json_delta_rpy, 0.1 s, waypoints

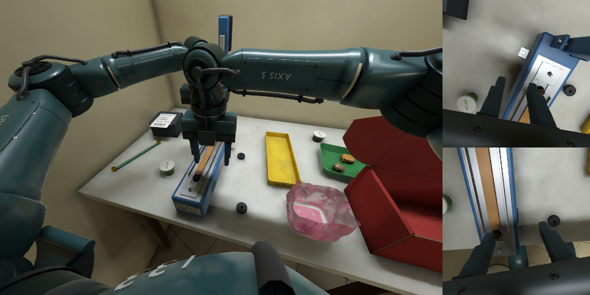R 366 111 142, -1 0 -100, 13 -99 0, 65. L 539 201 140, 7 6 -100, 16 -99 -4, 32. Base. Head 14 40. Camera 112 21 405, 74 19 -64, 25 -97 0

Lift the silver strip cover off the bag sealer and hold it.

{"right": {"position": {"x": 17.9, "y": 37.7, "z": -21.2}, "rotation": {"roll": -0.1, "pitch": -0.5, "yaw": -8.0}}, "left": {"position": {"x": 16.6, "y": 34.3, "z": -14.8}, "rotation": {"roll": -2.6, "pitch": 3.7, "yaw": -9.0}}, "base": {"forward": 0.5, "left": 0.1, "turn_left": 0.0}, "head": {"pan": 0.0, "tilt": -0.2}}
